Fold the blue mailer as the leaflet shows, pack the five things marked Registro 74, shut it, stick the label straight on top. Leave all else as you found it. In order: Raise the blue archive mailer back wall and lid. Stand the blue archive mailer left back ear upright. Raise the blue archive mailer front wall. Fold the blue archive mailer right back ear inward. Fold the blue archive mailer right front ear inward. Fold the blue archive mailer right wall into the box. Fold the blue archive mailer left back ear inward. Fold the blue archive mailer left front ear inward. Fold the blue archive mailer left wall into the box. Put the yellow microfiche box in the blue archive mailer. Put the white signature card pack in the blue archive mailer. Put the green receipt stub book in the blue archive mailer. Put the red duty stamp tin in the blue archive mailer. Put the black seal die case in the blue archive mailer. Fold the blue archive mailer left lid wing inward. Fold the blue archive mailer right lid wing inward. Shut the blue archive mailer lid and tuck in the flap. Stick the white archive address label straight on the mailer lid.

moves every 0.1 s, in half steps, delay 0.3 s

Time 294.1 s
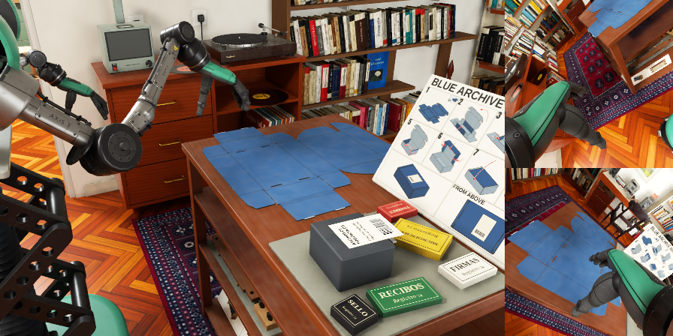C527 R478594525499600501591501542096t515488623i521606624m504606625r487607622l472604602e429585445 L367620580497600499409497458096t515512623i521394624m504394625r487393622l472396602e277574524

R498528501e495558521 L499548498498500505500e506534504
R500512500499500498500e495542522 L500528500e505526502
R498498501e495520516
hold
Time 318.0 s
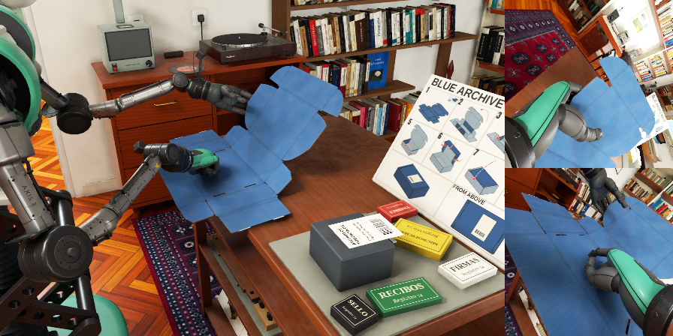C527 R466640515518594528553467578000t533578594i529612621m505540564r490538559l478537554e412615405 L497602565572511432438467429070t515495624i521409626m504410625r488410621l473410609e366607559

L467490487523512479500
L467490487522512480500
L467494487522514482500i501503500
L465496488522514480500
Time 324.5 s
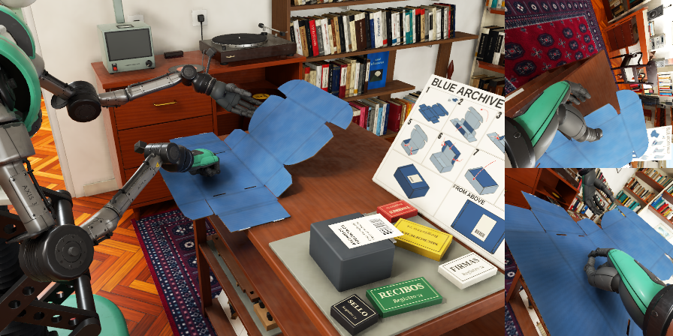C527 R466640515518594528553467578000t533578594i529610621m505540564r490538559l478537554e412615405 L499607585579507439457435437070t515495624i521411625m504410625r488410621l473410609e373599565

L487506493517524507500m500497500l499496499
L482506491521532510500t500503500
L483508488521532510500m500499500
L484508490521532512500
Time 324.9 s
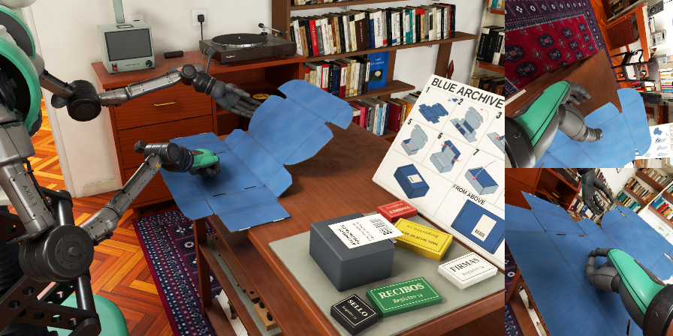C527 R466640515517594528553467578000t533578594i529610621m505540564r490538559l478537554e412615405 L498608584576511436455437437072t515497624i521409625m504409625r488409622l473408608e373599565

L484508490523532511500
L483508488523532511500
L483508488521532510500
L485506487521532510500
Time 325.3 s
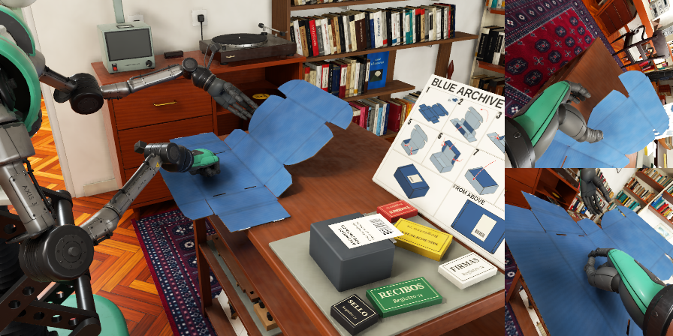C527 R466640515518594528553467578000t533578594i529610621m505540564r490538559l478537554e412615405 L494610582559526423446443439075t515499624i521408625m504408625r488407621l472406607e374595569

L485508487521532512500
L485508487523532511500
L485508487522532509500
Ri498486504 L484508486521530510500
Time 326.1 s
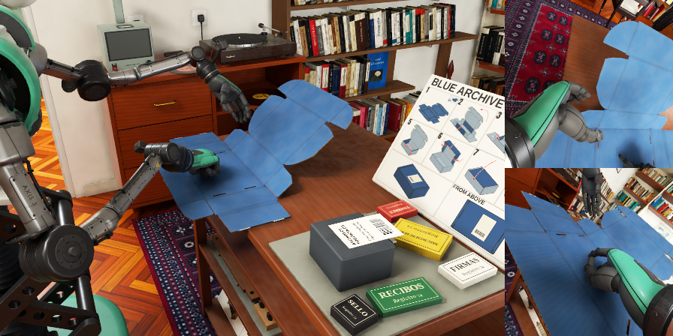C527 R466640515518594528553467578000t533578594i529610621m505540564r490538559l478537554e412615405 L486614576517556419428451450076t515499624i521408625m504408625r488407621l472406607e380586572

L506532454504506503500
L513528445
L513526445502500499500
L505522448504500491500
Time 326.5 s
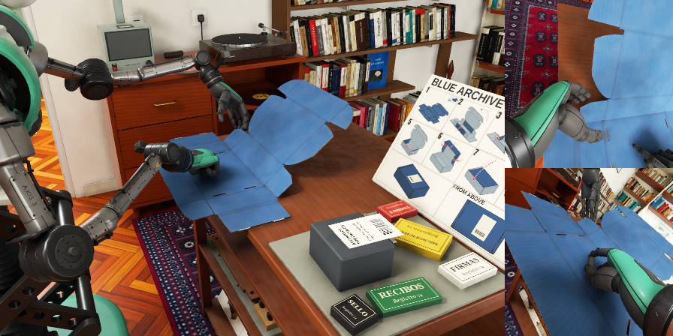C527 R466640515517595528553467578000t533578594i529610621m505540564r490538559l478537554e412615405 L484622571503564424424452457076t515499624i521408625m504408625r488407621l472406607e383585571

Ri499485504 L497518454507498483500
L488510468510498475500e441540507
L483506475512500470500l500501500
L478502482512502465500
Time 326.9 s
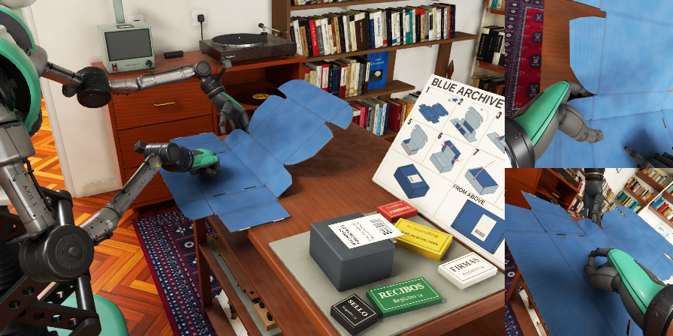C527 R466640515517595528553467578000t533578594i529610621m505540564r490538559l478537554e412615405 L485626561505566425422456455076t515499624i521408625m504408625r488407621l472406607e382590568

L478498487512500465500l500502501
L477498489512500465500l500501501
Ri498486504 L477498489514500466500
L479500488514500466500l501500500
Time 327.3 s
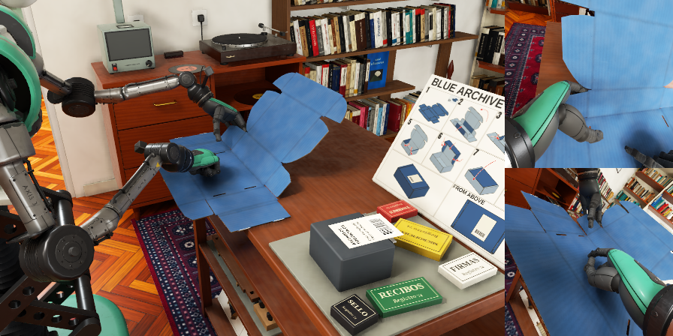C527 R466640515517594528553467578000t533578594i529610621m505540564r490538559l478537554e413615405 L482627557521570432415478452076t515499624i521407625m504408625r488407621l473406607e369598569

L479502490513500464500l500499500
L479506490513502464500i500502500
L480508492513500464500
L482510491514500466500
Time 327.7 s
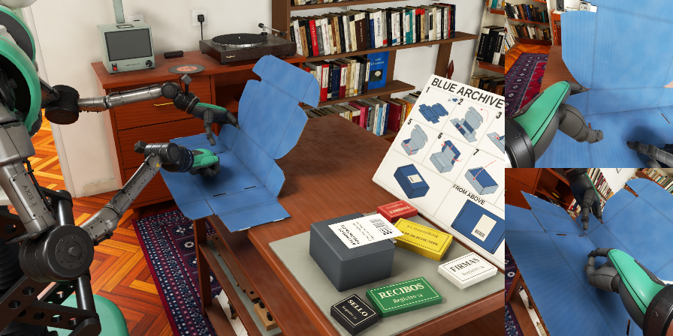C527 R466640515517594528553467578000t533578594i529610621m505540564r490538559l478537554e412615405 L478627555540569440413508451076t515499624i521407625m504408625r488407621l473407608e353604568

L485512492513500467500l500498499
L493518495509500478500
L500522500505500488500i501502501
L505526502502500495500l499497499
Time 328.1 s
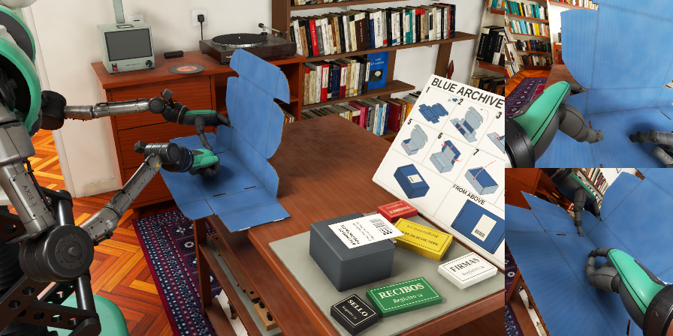C527 R466640515517594528553467578000t533578594i529610621m505540564r490538559l478537554e412615405 L475628554554564446417530453076t515499624i521407625m504408625r488407621l472407608e346606566

Ri499486504 L505526502501500497500
L504526500502500499500
Lt493501500l500499500
Lt490501500i499503500l500501500
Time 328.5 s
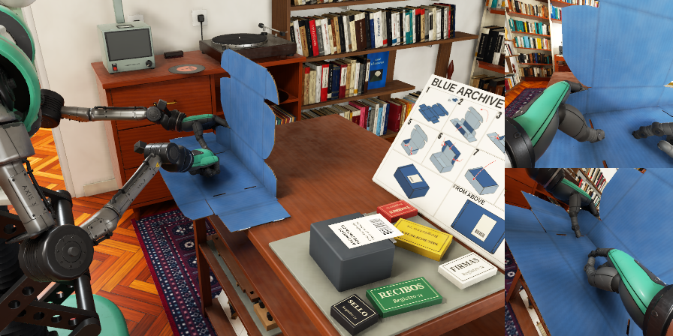C527 R466640515518595528553467578000t533578594i529610621m505540564r490538559l478537554e412615405 L475630554560560447420539454076t520498624i522407625m504408625r488407621l473407608e343606567

Lt489501500
Lt487501499i498503500
R495502494496498502500 Lt486501499l501501501
R487476488504498498500 Lt484502499l501502501
R474470484514494493500 L501518497t483501499l501501501
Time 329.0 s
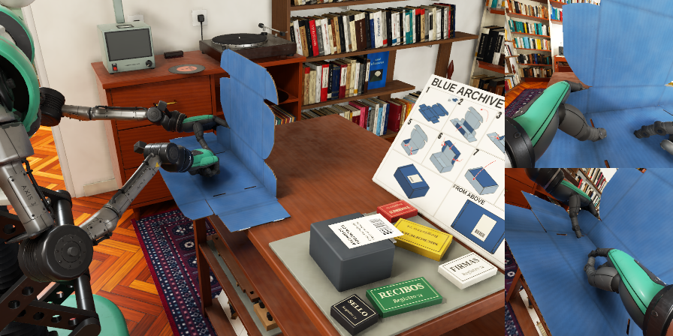C527 R466640515518595527553467578000t533578594i529610621m505540564r490538559l478537554e412615405 L475630554560560447420540455075t522498625i522408625m504408625r488407621l472406607e344605569

R462490481526488489500i500496501 Lt482501499l500499500
R452518479531484487500i501508498 Lt481501498i499501500r499500500
R449530478533484486500i501510497 Lt480501498
R448530481535484485500i501510497 Lt480501498
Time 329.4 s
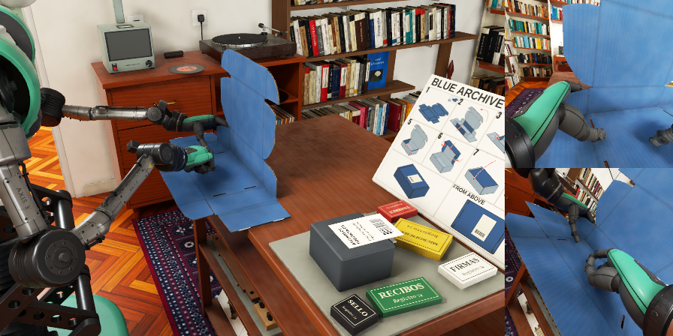C527 R462636513520592535550460577000t533578594i528597625m505540564r490538559l478537554e410615401 L475630554560560447420539455075t521498625i521408625m504408625r488407621l473407608e344605569

R448530481536484487500i500507498 Lt479501498i500501501
R447532479536484487500 Lt478501497
R447532479536484487500 L502520499t477501497i500501501
R447536479534484488500 Lr501500500
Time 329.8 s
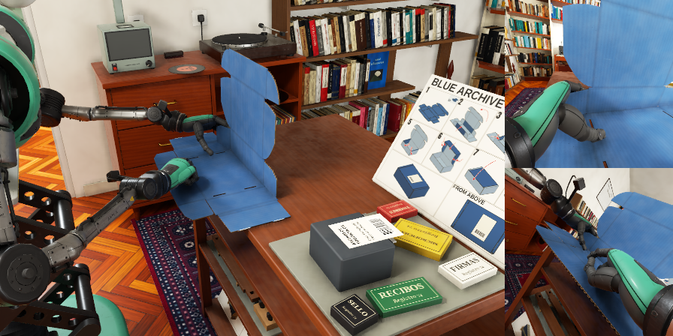C527 R452640509524578557537438569000t533578594i529607622m505540564r490538559l478537554e401612388 L475630554560560447420539454075t520498625i520408625m504408625r487407621l473406607e344605568

R450540480533484486500 Lt476500497
R457556486531488487500 Lt476500496i500502500
R470580499527494491500 Lt475500496
R490580529520506495500 Lt475500496i501502500
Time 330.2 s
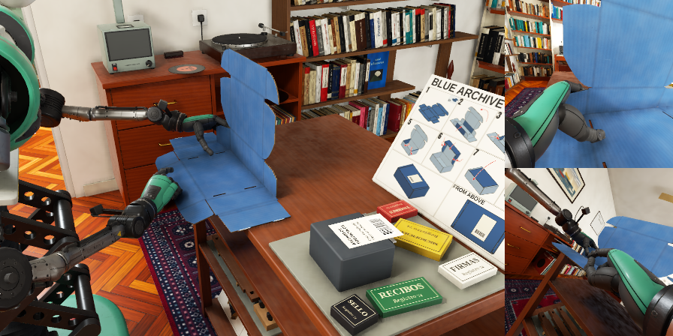C527 R441645506524560577523420555000t533578594i529610622m505540564r490538559l478537554e397609382 L476630554560560447420539454076t519499624i520407626m504408625r487407621l473406607e344605568

R511546571516520496500 Lt474500496
R516514577510524497500
R512502547504516500500 Lt473499496
Li500501500
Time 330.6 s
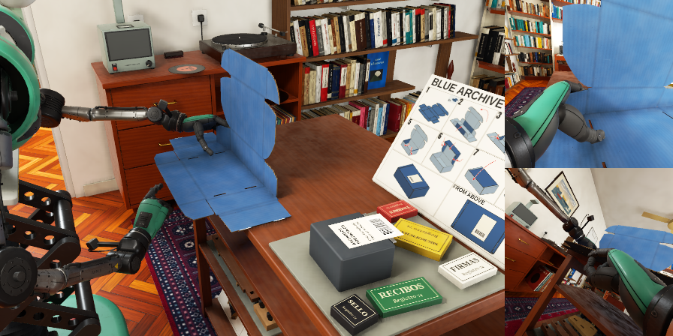C527 R436658508527544586517410540000t533578594i529610622m505540564r490538559l478537554e394614389 L476630554560560447420539453076t518499624i521408626m504408625r488407621l473406607e344605568

Lt472499496
hold
hold
Lt473500495
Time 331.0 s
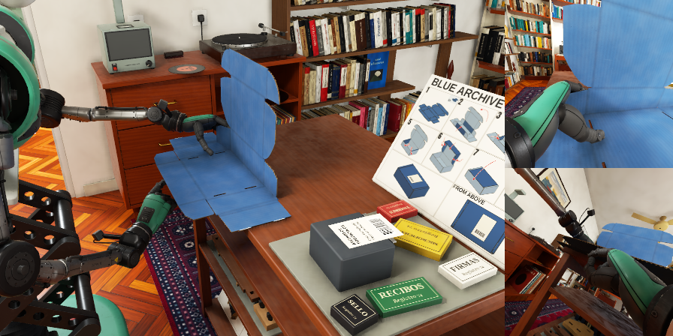C527 R438658516535540584520408535000t533578594i529610622m505540564r490538559l478537554e389619402 L476630554560560447420538453076t518499624i521408626m504408625r488407621l473406607e344605568

R504504503
hold
Lt473501496
R504502503
hold
Lt474501496
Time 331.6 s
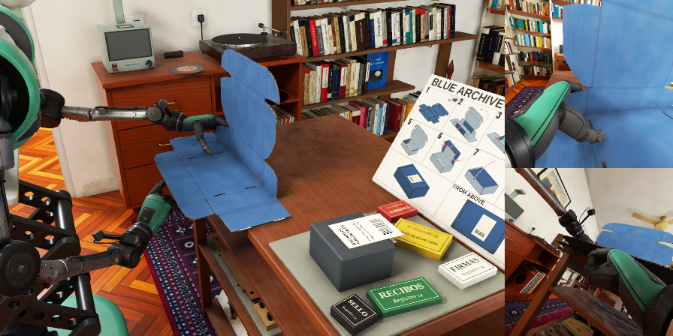C527 R438659516535540584520409535000t533578594i529610622m505540564r490538559l478537554e389619402 L476630554560560446420538453076t518499624i521408625m504408625r488407621l473406607e344605568

R501498502 L500522500
R497480499496500502500
R496460496492500502500 Lt475501496
R497450495487500502500 Li500501500
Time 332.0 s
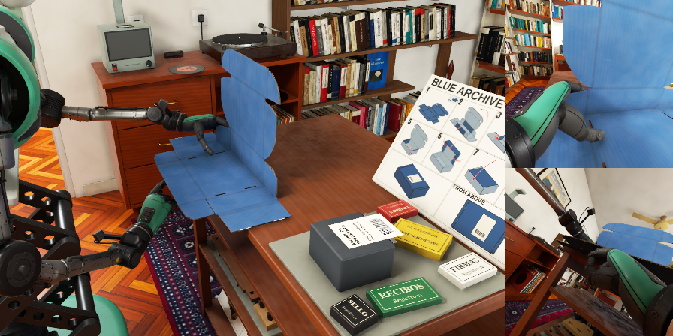C527 R438659516535540584520409535000t533578594i529610622m505540564r490538559l478537554e390619402 L476630554560560446420538453076t518499625i521408625m504408625r488407621l473406607e344605568

R500452496487502500500 Lt475502495i500500499
R505452497486504498500 Li500500499
R512450501484506495500i501502499 Li500499500
R519448502482504491500i501505497 Li500500501
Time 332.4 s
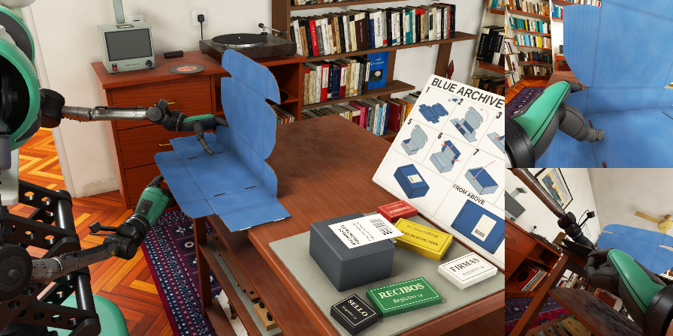C527 R438652515535545582521411540000t533578594i528609622m505540564r490538559l478537554e387617397 L476630554560560446420538453075t518498625i521408625m504408625r488407621l473406607e344605568

R524452504482504491500i501507497 Lt475501496
R530458505480504492500i501509496 Lt475501496
R532464506480504492500 Lr499500500
R535468507480502492500i500511496 Lt474501496i500503501
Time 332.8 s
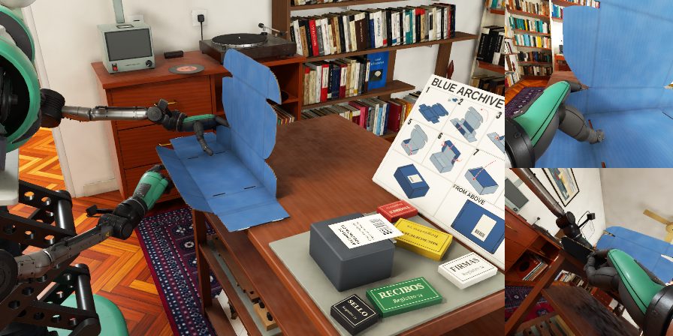C527 R439643515539553575519416550000t533578594i528603624m505540564r490538559l478537554e384615393 L476630554560560446420538453077t517499624i521406625m504408625r488407621l473406607e344605568

R538474508479500493500i499513496
R543478510478500495500i499514495
R544482512478500495500i498514495 Lt476504495r501500500
R542492513482500500500i497510496 Li501503500
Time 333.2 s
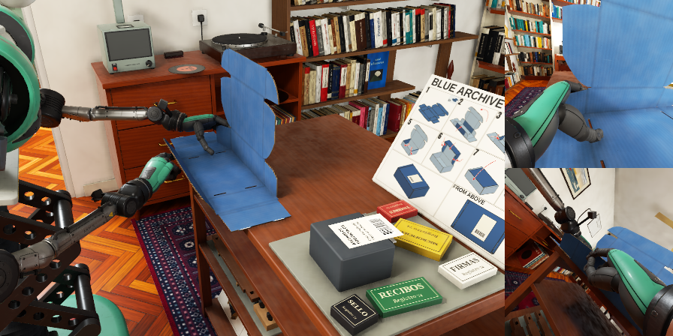C527 R445636515544561566515423561000t533578594i531602623m505540564r490538559l478537554e386616392 L476630554560560447420539453073t516496624i521406625m504408625r487407621l473406607e344605568

R540500513485498505500i496507497 Lt477506495
R539508512485498510500i495506498
R539510512485498510500i495505498e550496515 Lt478507495
R535516512485498510500i496502499e545496518
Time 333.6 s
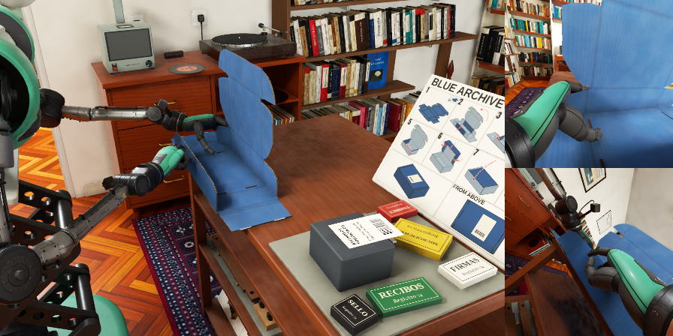C527 R452632517546568557512432572000t533578594i532614619m505540564r490538559l478537554e395616394 L476630554560559447421539453072t515495624i521407626m504408625r488407621l473406607e344605568

R532520511485498510500i496499500e544492516 Li500501500
R529524508487500509500i497498501e539492512
R525526505490500507500i498496502e529494510 Lt476506495
R521526505i498495503 Lt476505495
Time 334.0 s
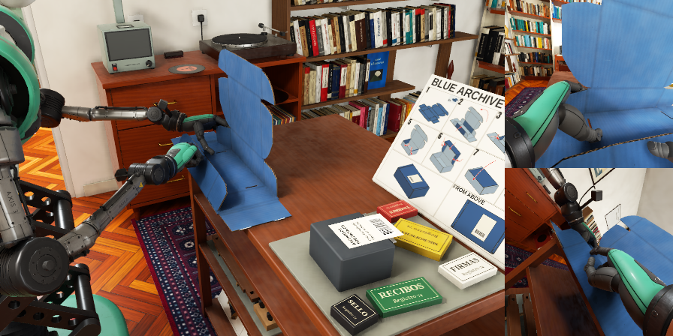C527 R459633519541576551513440579000t533578594i529619617m505540564r490538559l478537554e406615396 L476630554560559447421539453072t515495624i521409626m504408625r488407621l473406607e344605568

R515524504i498493504 Lt477506495
R504512500498504501500i497491504 Li501501500
R491498496500506500500i497491505 Lt479507495
R476492492507508496500i497490505 Lt480508495i501500500
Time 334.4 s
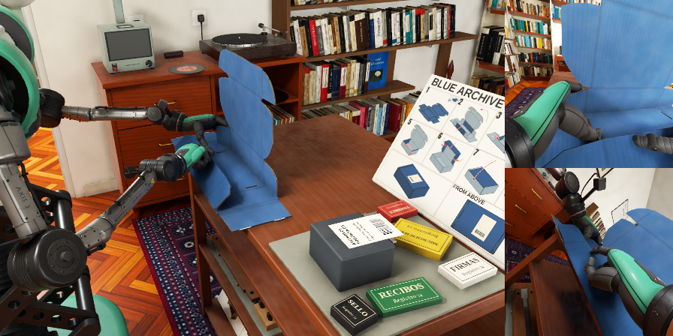C527 R462635520537579549513444582000t533578594i529620616m505540564r490538559l478537554e413613398 L476630554560559447421539453072t515495624i521408625m504408625r488407621l473406607e344605568

R464492487513508494500i497490505 Lt481508496
R458498483515506490500i498487505 Lt483508496l499500500
R457504486518506491500
R456514488521504496500i500492502 Lt486509496
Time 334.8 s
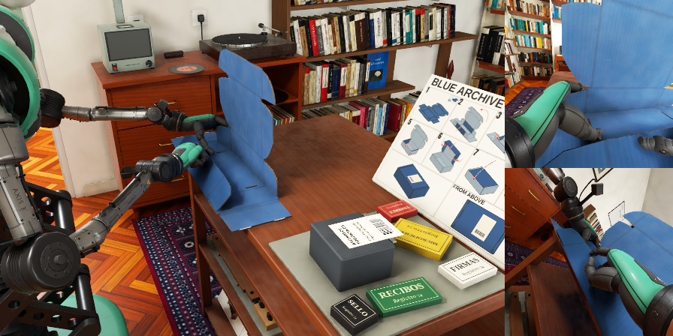C527 R460633519540576551514440579000t533578594i528615619m505540564r490538559l478537554e408614397 L476630554560559447421539453072t516495624i521408625m504408625r488407621l473406607e344605568

R460522491521504503500i500497500
R465526493521502505500i501500500 Lt489510497l501500500
R470524495519500506500i501502499 Lt490510497i499501500
R483516497i501506498 Lt491510498
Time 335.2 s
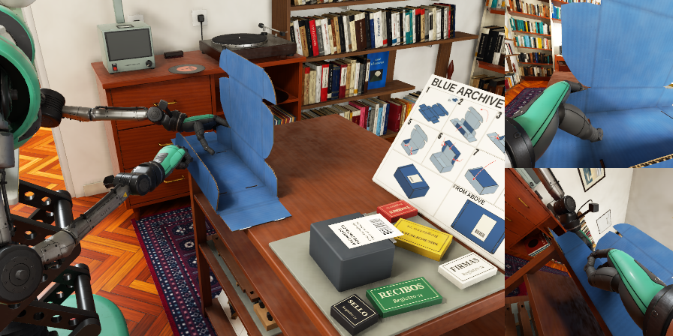C527 R451632516546567559513430570000t533578594i527604624m505540564r490538559l478537554e393616394 L476630554560560447421539454073t517496624i522408625m504408625r488407621l472406607e344605568

R496508500504500503500i501506498 Lt490511497i499501501
Lt491511497r499500500
Lt491512497
Lt491512497
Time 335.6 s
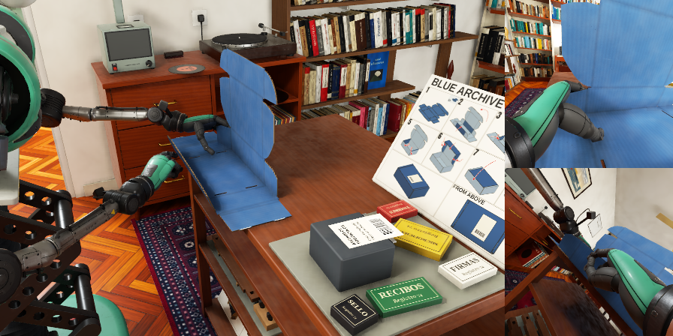C527 R445636515544560567515422561000t533578594i528605623m505540564r490538559l478537554e386615392 L476630554560560447421540454073t519496623i521408625m504408625r488407621l472406607e344605568

Ri500501499 Lt493508499i500501500r500502500l500501500
R500500500 Lt495501501m500501500r501505500l500504502
R498500501 Lt495500502
R498500501 Lt495500501
Lr500501500
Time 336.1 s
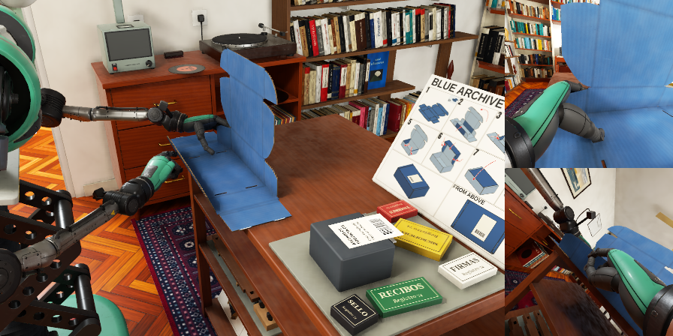C527 R445636515544561567516422561000t533578594i529609621m505540564r490538559l478537554e386615392 L476630554561560448421540454075t520497623i521406625m504408625r487408621l473407608e344605568

Lt494504500
Li499501500
hold
R502478495 Lt494505500
R499438485 Lm500499500
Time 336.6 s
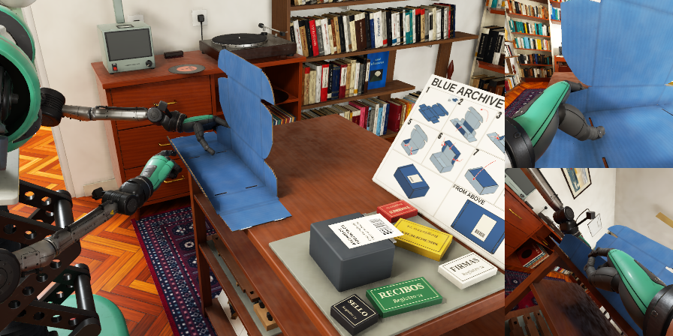C527 R445636515544561567516422561000t533578594i529610621m505540564r490538559l478537554e385615392 L476631554560560448420540455071t521494625i522405625m504408625r488412621l472410609e344605569

R513416467497504508500i500499501
R538426450492508520500i500500501
R561452438487510529500
R573472437485512532500 Li500501500
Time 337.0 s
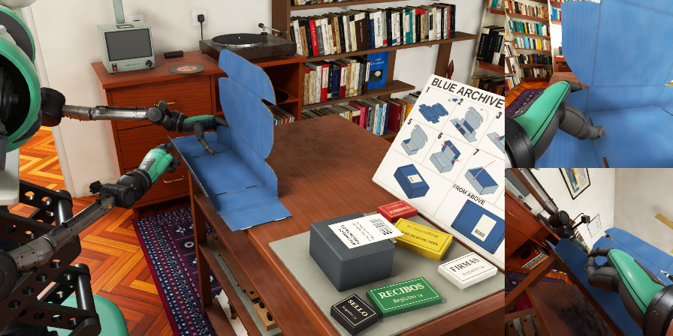C527 R445628513544561566516422561000t533578594i529610621m505540564r490538559l478537554e385615391 L476631554560560448420540455071t521493625i521405625m504408625r488412621l472410609e344605569

R578486437485512532500
R578490437485514532500i500500499
R578490437485514532500
R578490437483514533500
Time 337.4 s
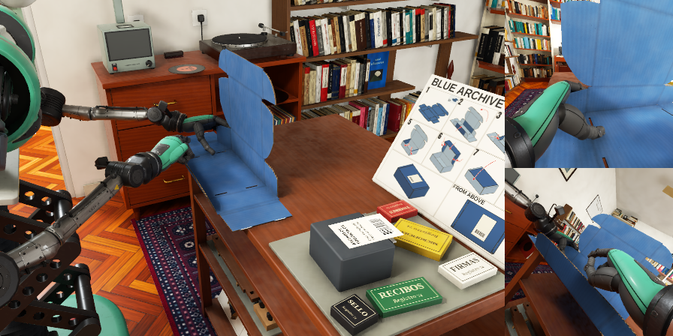C527 R456620500534574558535433565000t533578594i529610622m505540564r490538559l478537554e391611383 L476631554560560448420540455072t521493625i521405625m504408625r488412621l472410609e344604569

R580490436483512533500i500501500
R580490436485512532500
R580492436485514532500
R580492436485514532500
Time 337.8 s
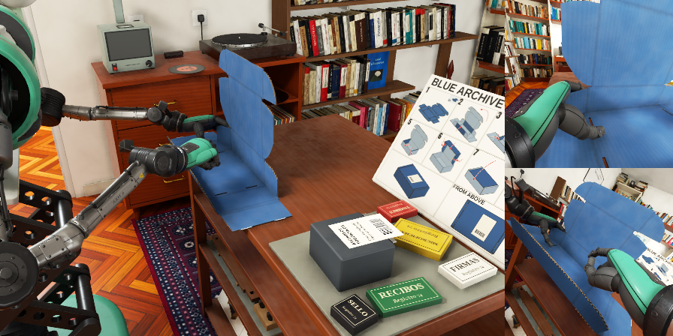C527 R471618487521586546555450568000t533578594i529609621m505540564r490538559l478537554e404604377 L476631554560560448420540455072t521493625i521405625m504408625r488412621l472410609e344605569

R580492436483514533500e555468502
R578492437483512533500
R578492437486512534500
R580492436486514534500
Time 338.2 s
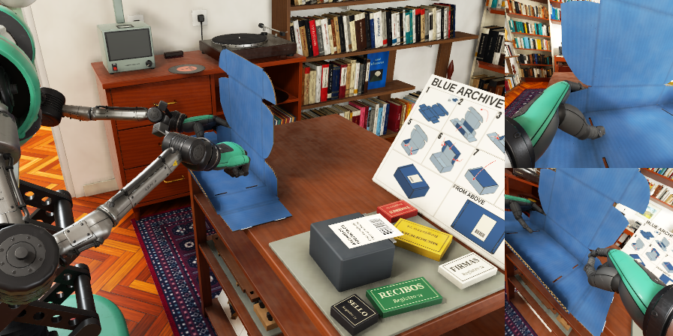C527 R486617474504593536570472566000t533578594i529610621m505540564r490538559l478537554e417595373 L476631554560560448420540455072t521493625i521405625m504408625r488412621l472410609e344605569

R562494449488510526500
R532496475493506513500
R508500494
hold
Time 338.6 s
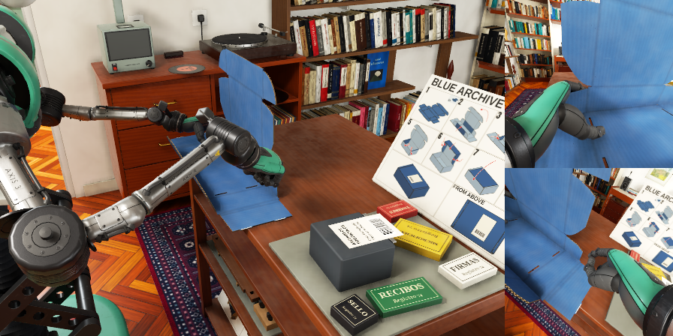C527 R501615460484595527579496561000t533578594i529610621m505540564r490538559l478537554e428590376 L476631554560561448420540455072t521493625i521405625m504408625r488412621l472410609e344604569

hold
hold
hold
R503502501
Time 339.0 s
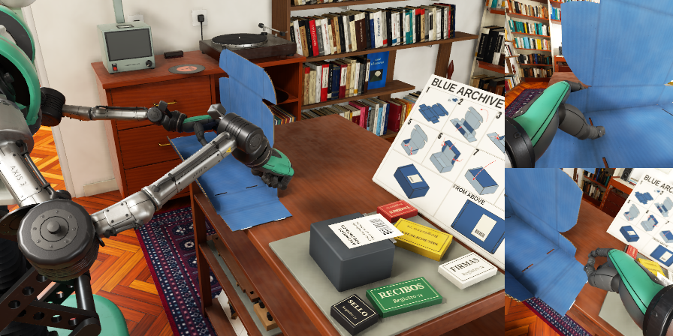C527 R503615459481595525580500560000t533578594i529610621m505540564r490538559l478537554e431588377 L476631554560560448420540455072t521493625i521405625m504408625r488412621l472410609e344604569

R504504500
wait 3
R500500500t499498502
Rt498485515i496499501m500500502
Rt493453531i491497502m501501505r500500502l501500501
Rt488426528i489496502m501502507r500501503
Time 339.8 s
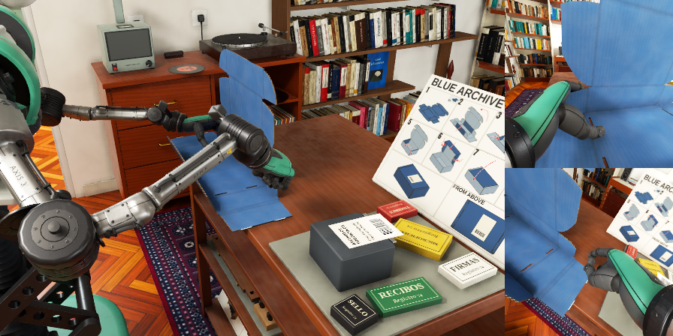C527 R503615459482595525580500560000t533578594i529610621m505540564r490538559l478537554e431589377 L476631554560560448420540455072t521493625i521405625m504408625r488412621l472410609e344604569

Rt487431516m501501506r500502506l501501504
Rt488449500i495498501m500502505
Rm500502504
Rt496489497
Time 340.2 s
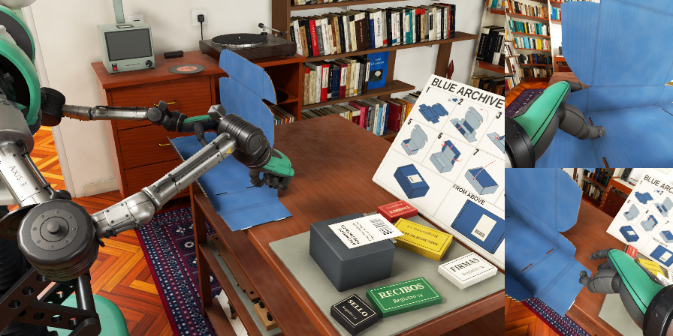C527 R503615458482595525580499560021t528539623i521608623m506541568r490538560l478537555e431588377 L476631554560560448420540455072t521493625i521405625m504408625r488412621l472410609e344604569

Rr500501501l501501501
hold
Rl500501501
R504512516
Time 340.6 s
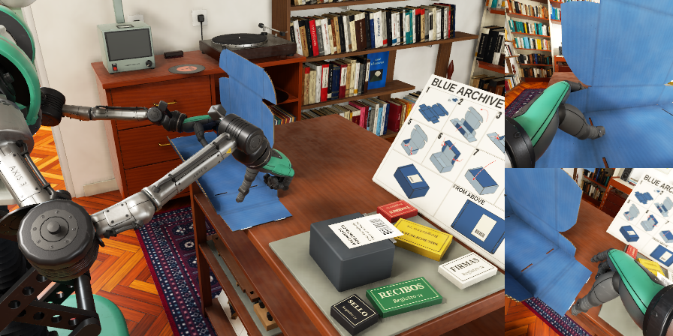C527 R503615458482595525580499560071t516489623i516606624m506543574r490540565l478538558e431588377 L476631554560560448420540455072t521493625i521405625m504408625r488412621l472410609e344604569

R507534546
R506548571498498501500
R500550580
R485536572496492497500
R463518556494484492500
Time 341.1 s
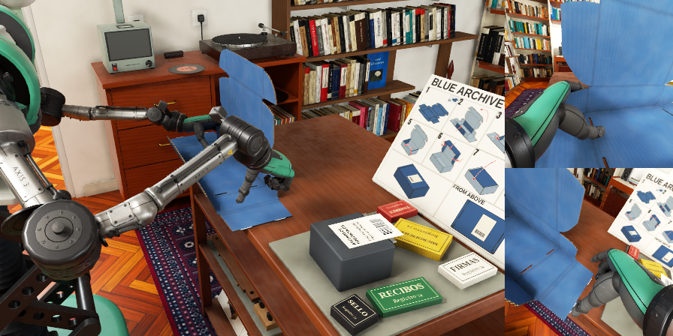C527 R503618462482595525580499560072t515488623i516606624m506544574r490540566l478539559e432590380 L476631554560561448420540455072t521493625i521405625m504408625r488412621l472410609e344604569

R450504534490476489500
R438502515491468491500
R444502503493462495500i504501500
R453500505496460497500i503502500
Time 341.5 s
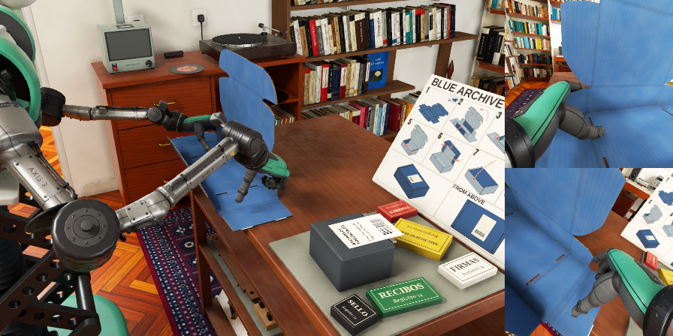C527 R501625476482596521577500564072t515488623i512605623m506544574r490540566l478539559e434595389 L476631554560561448420540455072t521493625i521405625m504408625r488412621l472410609e344604569

R464500513499460498500
R474498524499460498500
R482498531498460496500i499500500
R491496536496462491500
